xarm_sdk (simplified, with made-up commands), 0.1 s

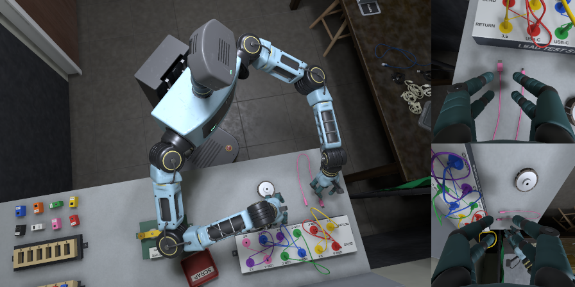R 487 -145 216, 34 33 -88, -70 71 0, 29, tips 19 -23 131, 19 23 131, -19 23 131, -19 -24 131. L 631 41 96, 38 -33 -87, -64 -77 1, 29, tips 19 23 131, 19 -23 131, -19 -23 131, -19 22 131. Base. Camera 290 -283 1209, -14 21 -97, 83 56 0
right.set_servo_cartesian([487.2, -144.7, 215.8, -179.9, 28.2, -135.2])
right.set_gripper_position(224)
right.move_thumb(18.5, -22.9, 131.1)
right.move_index(18.6, 22.8, 131.0)
right.move_middle(-18.6, 23.1, 130.6)
right.move_ring(-18.6, -23.7, 130.5)
left.set_servo_cartesian([631.2, 41.5, 96.4, 179.5, -29.9, -39.8])
left.set_gripper_position(224)
left.move_thumb(18.6, 23.0, 131.2)
left.move_index(18.6, -22.7, 131.4)
left.move_middle(-18.6, -23.2, 131.3)
left.move_ring(-18.6, 22.4, 130.8)
base.move(0.0, 0.0, 0.0)

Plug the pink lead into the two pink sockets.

right.set_servo_cartesian([487.4, -144.9, 215.7, -179.9, 28.1, -135.2])
right.set_gripper_position(227)
right.move_thumb(18.5, -22.6, 131.1)
right.move_index(18.6, 23.4, 130.9)
right.move_middle(-18.6, 23.6, 130.7)
right.move_ring(-18.6, -23.6, 130.6)
left.set_servo_cartesian([636.6, 38.9, 88.2, 179.7, -36.6, -39.4])
left.set_gripper_position(226)
left.move_thumb(18.6, 23.3, 131.1)
left.move_index(18.6, -22.7, 131.3)
left.move_middle(-18.6, -23.4, 131.4)
left.move_ring(-18.6, 22.6, 130.8)
base.move(0.2, 0.1, 0.0)
